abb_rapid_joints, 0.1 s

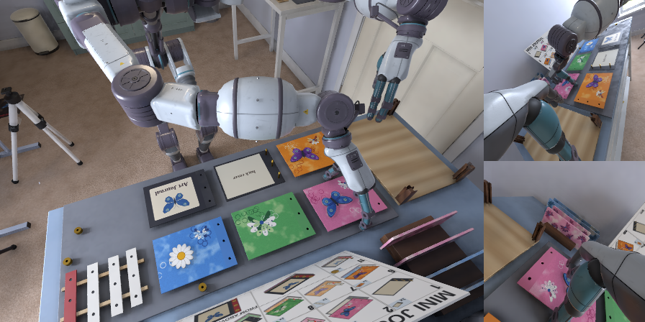R joints 119 -7 -86 56 49 -73 65, 911 283 821, -1 0 -100, 100 4 -1, 93, tips 20 -11 152, 30 52 80, 6 152 150. L joints 104 76 -55 93 103 -71 -29, 732 490 942, -1 0 -100, -72 69 0, 119, tips 22 14 152, 30 -130 154, 6 -130 154. Torso joints 289. Base. Camera 1129 -100 1449, -56 23 -80, 41 91 -3
T_ROB_R: MoveAbsJ [119.4,-6.9,-86.2,56.3,49.3,-73.4,65.4], vmax, fine, tool0;
T_ROB_R: g_MoveTo 92.5;
T_ROB_R: Set_thumb [20.2,-10.9,152.4];
T_ROB_R: Set_index [30.3,52.3,79.8];
T_ROB_R: Set_middle [5.6,151.7,150.3];
T_ROB_L: MoveAbsJ [104.2,75.6,-55.4,93.5,103.0,-71.4,-28.9], vmax, fine, tool0;
T_ROB_L: g_MoveTo 119.0;
T_ROB_L: Set_thumb [21.5,13.6,151.9];
T_ROB_L: Set_index [29.9,-129.6,153.6];
T_ROB_L: Set_middle [5.8,-130.1,154.5];
Set_torso [289.1];
Set_base [0.0,0.0,0.0];

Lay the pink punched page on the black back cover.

T_ROB_R: MoveAbsJ [119.3,-6.8,-86.3,56.5,49.0,-73.1,65.4], vmax, fine, tool0;
T_ROB_R: g_MoveTo 77.4;
T_ROB_R: Set_thumb [22.2,2.1,154.4];
T_ROB_R: Set_index [30.3,51.9,79.9];
T_ROB_R: Set_middle [5.6,139.7,153.3];
T_ROB_L: MoveAbsJ [104.2,75.5,-55.4,93.3,102.9,-71.5,-28.9], vmax, fine, tool0;
